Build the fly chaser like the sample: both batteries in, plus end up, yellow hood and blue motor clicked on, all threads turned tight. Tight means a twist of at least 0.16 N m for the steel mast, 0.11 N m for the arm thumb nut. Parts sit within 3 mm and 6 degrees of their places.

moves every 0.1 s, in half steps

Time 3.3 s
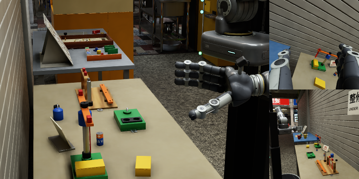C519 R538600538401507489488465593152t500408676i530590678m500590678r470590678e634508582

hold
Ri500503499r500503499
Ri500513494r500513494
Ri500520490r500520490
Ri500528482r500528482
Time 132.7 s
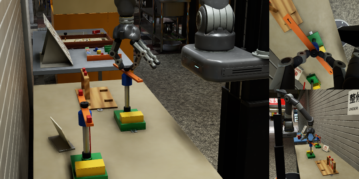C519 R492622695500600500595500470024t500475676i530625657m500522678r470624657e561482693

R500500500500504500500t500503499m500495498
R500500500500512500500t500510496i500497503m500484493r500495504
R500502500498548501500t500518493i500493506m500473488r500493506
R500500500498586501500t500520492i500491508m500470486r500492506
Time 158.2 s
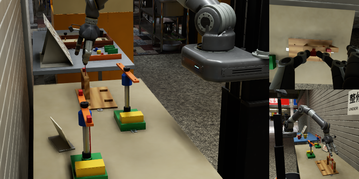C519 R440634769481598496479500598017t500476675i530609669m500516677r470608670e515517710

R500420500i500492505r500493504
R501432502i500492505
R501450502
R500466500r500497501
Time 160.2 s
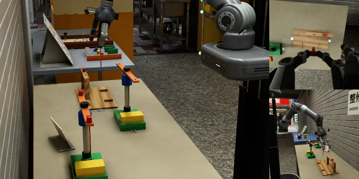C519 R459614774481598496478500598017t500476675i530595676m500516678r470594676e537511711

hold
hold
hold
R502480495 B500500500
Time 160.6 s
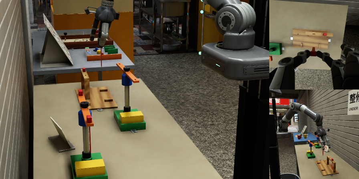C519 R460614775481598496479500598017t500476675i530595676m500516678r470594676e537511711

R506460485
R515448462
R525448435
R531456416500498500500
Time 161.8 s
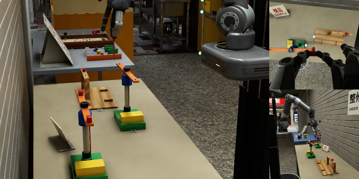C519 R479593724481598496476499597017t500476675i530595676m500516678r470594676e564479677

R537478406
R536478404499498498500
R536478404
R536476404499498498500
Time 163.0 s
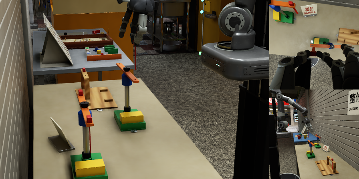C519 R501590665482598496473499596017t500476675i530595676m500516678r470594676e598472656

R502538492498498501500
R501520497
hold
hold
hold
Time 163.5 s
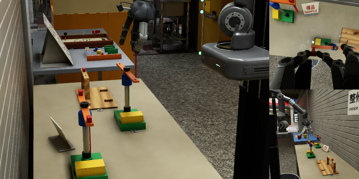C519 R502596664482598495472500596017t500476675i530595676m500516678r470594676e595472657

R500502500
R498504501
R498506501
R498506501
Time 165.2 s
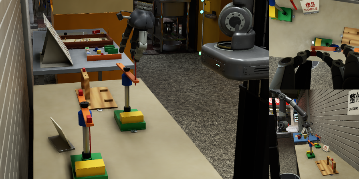C519 R501605664482598495472500596017t500476675i530595676m500516678r470594676e587472659

R499580503
R499572503
R498556501500502500500
R494532497500508500500
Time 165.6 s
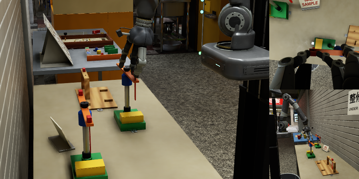C519 R501621665482598495473500596017t500476675i530595676m500516678r470594676e573474662

R486512496501514502500
R490502499501510502500
hold
hold
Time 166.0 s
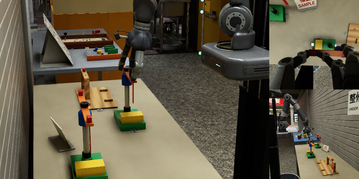C519 R499622664481598496479500598017t500476675i530595676m500516678r470594676e570475662

hold
R500502500t500508497m500488496
Rt500503499m500496499
R500502500t500499500m500501500
Rt500497500m500502499
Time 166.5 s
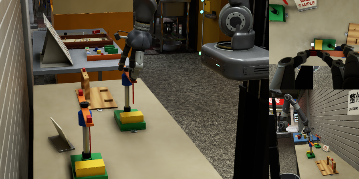C519 R499623664481598496479500598018t500476675i530595676m500517678r470594676e570475662

Rt500496500m500503499
Rt500495500m500503499
Rt500492500i500514493m500510500r500514493
Rt500495501i500520489r500520489
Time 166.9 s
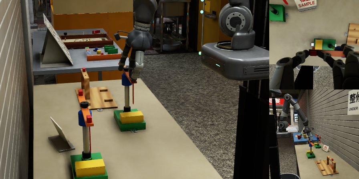C519 R499623664481598496479500598028t500471675i530597675m500522677r470596675e570475662

Rt500498501i500522486
R500496500t500498500i500515489m500506500r500518488
R500480500t500493500i500511491m500510500
R499458503i500507494r500509493
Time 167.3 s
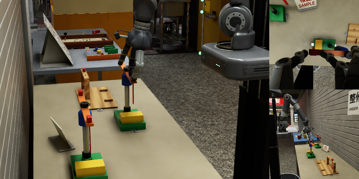C519 R499621664481598496479500598041t500467676i530620661m500531678r470621661e572474662

R495434512501492502500i500505496
R489422525503482501500m500502500r500502498
R474444551508464502500
R462478574511448503500r500503497
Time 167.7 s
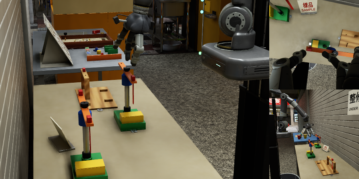C519 R496607670480598496464496593053t500461676i530625657m500537678r470622659e582473661

R457504586512440505500
R456514589513436507500e449512540
R456518589513434507500r500504496
R454520594516432507500
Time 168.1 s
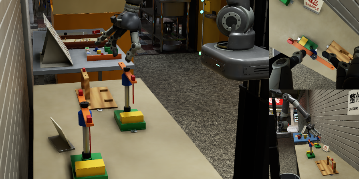C519 R486609689478597495426487566053t500461676i530625657m500537678r470622660e571475669

R453522595517434509500
R453520593517434509500
R455518592517434509500
R453520593518434508500
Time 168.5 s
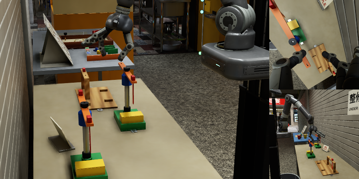C519 R476613710475597494404477518053t500461676i530625657m500537678r470622659e560481683

R454520594518434508500
R455520592518434508500
R455520592519434510500
R453520593519434510500
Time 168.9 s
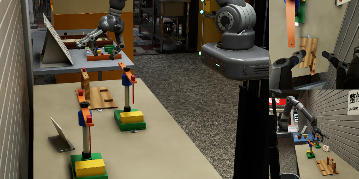C519 R465618731473596494410472466053t500461676i530625657m500537678r470622659e554491700

R454518594519434510500
R454518594519436510500
R453520593522436511500
R453520593522436511500
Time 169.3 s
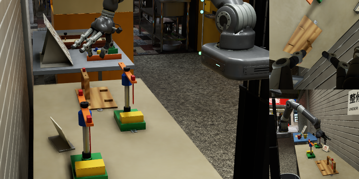C519 R455622752470595493441476423053t500461676i530625657m500537678r470622659e550505717

R455520592521436509500
R455520592522436511500
R453518588522438511500
R455518587522440511500
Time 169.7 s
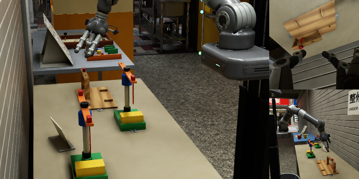C519 R445627772467594492487487402053t500461676i530625657m500537678r470622659e545524730

R461528577521448509500
R470544561517458506500
R479550540512472505500
R487544519507488505500
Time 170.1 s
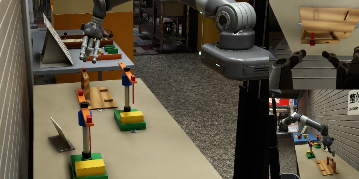C519 R439634785466594491519498402053t500461676i530625657m500537678r470622659e538545735

R497526506
R500508500501500502500
R500500500
hold
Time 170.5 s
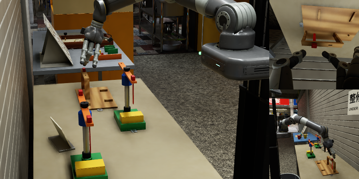C519 R438639786465593492522500402053t500461676i530625657m500537678r470622659e538548735

hold
R500510500t500505500m500496500r500503497
R497524499
R497534499m500496500
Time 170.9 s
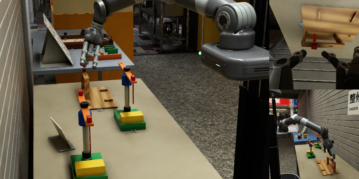C519 R438641786465593492522500402050t500462676i530625657m500536678r470622660e538549735

R500534500t500505500m500496500r500503497
R500528500t500505500m500496500
R499520498t500505500m500496500
R499510498t500505500m500496500
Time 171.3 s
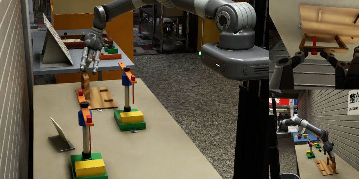C519 R437648786465593492522500402038t500469676i530625657m500530678r470621660e537553736

Rt500505500m500496500
Rt500505500m500496500
Rt500505500m500496500
Rt500505500m500496500
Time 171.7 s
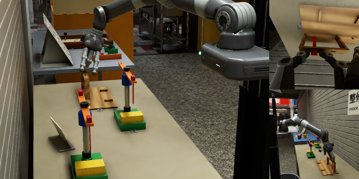C519 R437649786465593492522500402029t500474676i530625657m500526678r470621661e537553736

Rt500505500m500496500
Rt500505500m500496500
Rt500505500m500496500
Rt500505500m500496500
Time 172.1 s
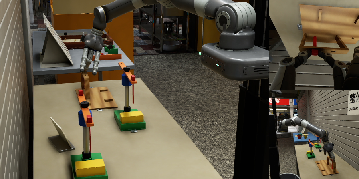C519 R437649786465593492522500402020t500479676i530625657m500522678r470621661e537553736

Rt500502499i500499501m500497499
Rt500505497i500494505m500490496r500501499
Rt500509496i500493506m500483494r500497503
R500498500t500510496i500493506m500483494r500493505
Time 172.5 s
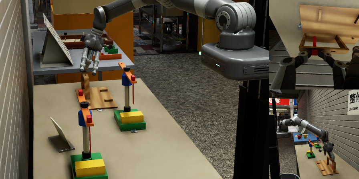C519 R437649786465593492522500402017t500480675i530621660m500521677r470619662e537553736

R500482500t500510496i500492506r500492506
R500460500t500511496i500492506r500492506
R502434499i500492506r500492505
R502414499i500492505r500493504
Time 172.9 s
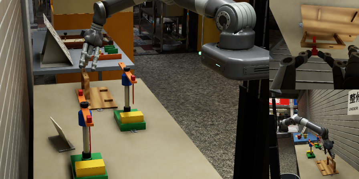C519 R437643786465593492522500402017t500480675i530613666m500520677r470612668e538548735

R500402500i500492505r500497502
R503402496i500493504m500484494r500494503
R515408482i500493504r500494503
R531418464i500494503r500496502
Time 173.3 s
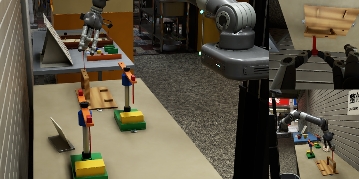C519 R438619785465593492522500402016t500480675i530603673m500520677r470602673e541535732

R546434447i500495502r500496502e560404489
R554450433i500496502r500496502e568404482
R558460428i500496502e566410474
R561464424
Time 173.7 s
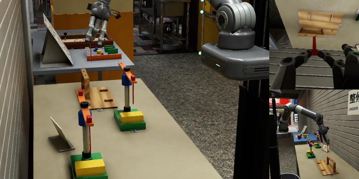C519 R450607771464593493521501402016t500480675i530597675m500520677r470598675e556513728

R561468424i500497501r500497501
R562468426
R560468427
R560466427499500498500
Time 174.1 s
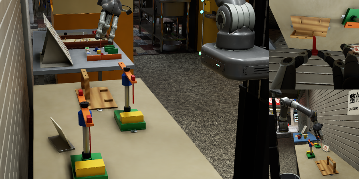C519 R463600755464593493521501402016t500480675i530594676m500520677r470595676e569496718

R559466425
R559468425
R560470427
R560474427497500499500
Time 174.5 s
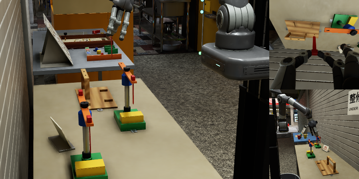C519 R475594741464593493521501402016t500480675i530594676m500520677r470595676e580483702

R554490433
R542508444
R525522467e500488468
R509526488
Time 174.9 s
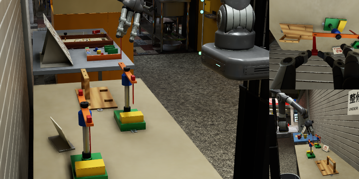C519 R487594727464593493520501402016t500480675i530594676m500520677r470595676e584477690

R501516497
R500506500
hold
hold
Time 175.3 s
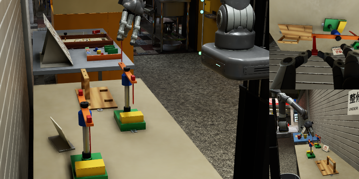C519 R487596726465593492521500402016t500480675i530594676m500520677r470595676e584478691

hold
R499500498
R497502495
R497506495
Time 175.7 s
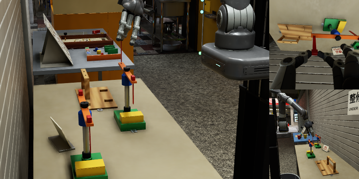C519 R486596725465593492521500402016t500480675i530594676m500520677r470595676e583478691

R499508498
R501508502
R501510502
R500512500
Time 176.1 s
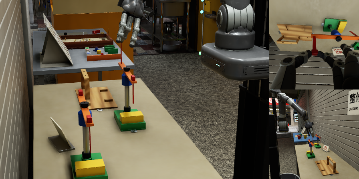C519 R486598726465593492521500402016t500480675i530594676m500520677r470595676e583478692

R500512500
R500510500
R500508500
hold
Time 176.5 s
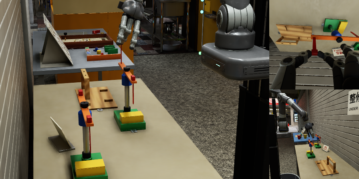C519 R486600726465593492521500402016t500480675i530594676m500520677r470595676e582479693

hold
R500500500
R500514500
R500532500
R499550503
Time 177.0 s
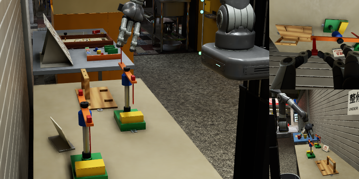C519 R486604726465593492521500402016t500480675i530594676m500520677r470595676e582480696

R499564503
R501566502
R501560502
R501544502
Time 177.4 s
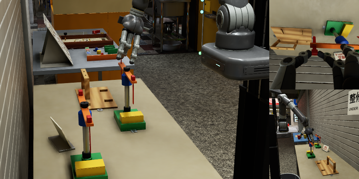C519 R486618726465593492521500402016t500480675i530594676m500520677r470595676e577485705

R501530502
R500514500
hold
hold
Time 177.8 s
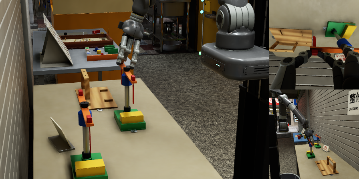C519 R486622726465593492521500402016t500480675i530594676m500520677r470595676e576487707

hold
R500500500t500505498m500491497
R500502500t500499500m500499500
Rt500498500m500501500
Rt500497500m500503500
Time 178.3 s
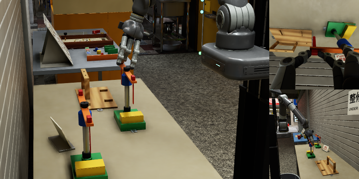C519 R486622726465593492521500402019t500479675i530594676m500521678r470595676e575487707

Rt500497500m500504500
Rt500491500i500509496m500508500r500508496
Ri500519490m500506500r500517491
Ri500520489r500517491
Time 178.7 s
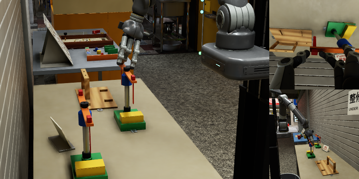C519 R486622726465593492521500402032t500472675i530602673m500528678r470602673e575487707

Ri500516489r500516490
R500498500t500495500i500510492m500504500r500513490
R500484500t500487500i500505496m500512500r500510492
R501466502t500479500m500520500r500508493
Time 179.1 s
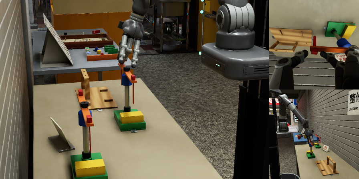C519 R486621726465593492521500402043t500466676i530615665m500532678r470620661e576486707

R507446512t500481500m500518500
R514432524i500505496
R520424535i500505495
R522424538r500501499
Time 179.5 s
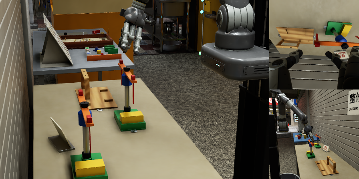C519 R489607731465593493521500402078t500449676i530621660m500550678r470624657e583482700

R519432538i500505496
R517448534
R513470527
R508488518i500502498
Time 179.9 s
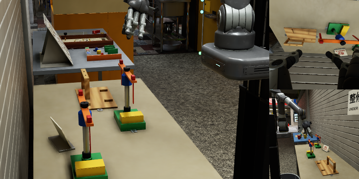C519 R493595738465593493521500402079t500448676i530625657m500550678r470625657e587479695

R505498509
hold
hold
hold
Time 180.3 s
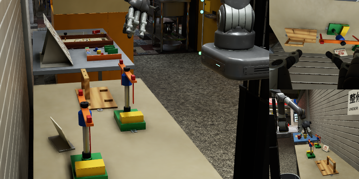C519 R493595740465593492521500402079t500448676i530625657m500550678r470625657e587479696

hold
hold
hold
hold
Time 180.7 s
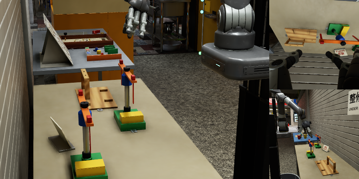C519 R493595740465593492521500402079t500448676i530625657m500550678r470625657e587479696

hold
hold
hold
hold
